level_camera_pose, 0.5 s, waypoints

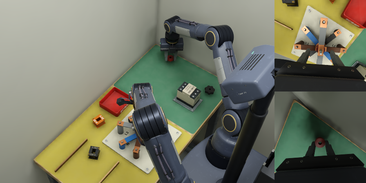R 162 1423 1350, 0 100 0, 100 0 3, 33. L 11 1350 895, 0 100 0, 26 0 97, 70. Base. Camera 1458, 0 78 62, 100 1 0
R541856588500600500600500503033 L503838474500600500526500597070 B500500500

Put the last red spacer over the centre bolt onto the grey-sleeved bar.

R536830575500600500599500515000 L483827459
